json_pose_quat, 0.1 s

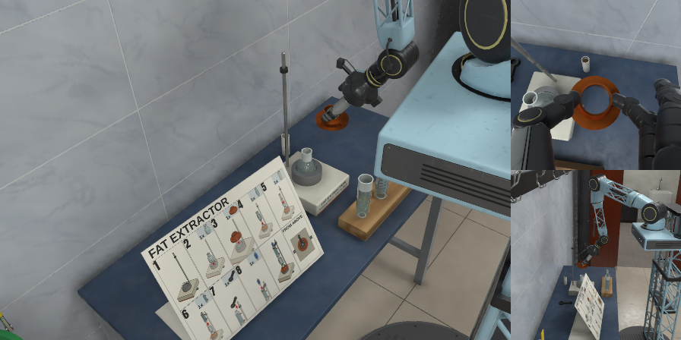R 517 -357 210, 63 -3 -77, -4 -100 1, 45, tips 0 -36 175, 30 99 175, 0 33 178, -30 99 175. Camera -6 755 1033, 46 -61 -65, -83 -55 -7
{"arm": {"position": [0.517, -0.357, 0.210], "rotation": [0.010, 0.942, -0.016, 0.335], "gripper": 0.045, "thumb": [0.000, -0.036, 0.175], "index": [0.030, 0.099, 0.175], "middle": [0.000, 0.033, 0.178], "ring": [-0.030, 0.099, 0.175]}}

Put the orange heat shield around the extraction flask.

{"arm": {"position": [0.518, -0.312, 0.216], "rotation": [-0.001, 0.942, 0.016, 0.335], "gripper": 0.030, "thumb": [0.000, -0.007, 0.166], "middle": [0.000, -0.009, 0.161]}}
